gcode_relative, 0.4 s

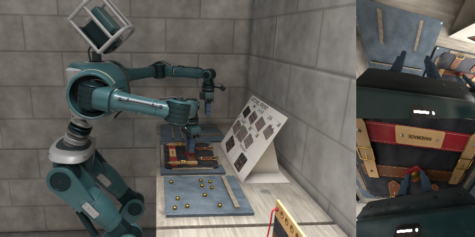R 430 -1 28, 0 0 -100, -34 94 0, 25. L 548 279 129, 0 -1 -100, 0 -100 1, 48. Base. Camera 289 -1296 539, 6 96 -27, 100 -6 2

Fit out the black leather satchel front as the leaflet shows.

T1 G91 G1 X0.0 Y0.0 Z0.0 A0.0 B0.0 C-49.3 S0.0
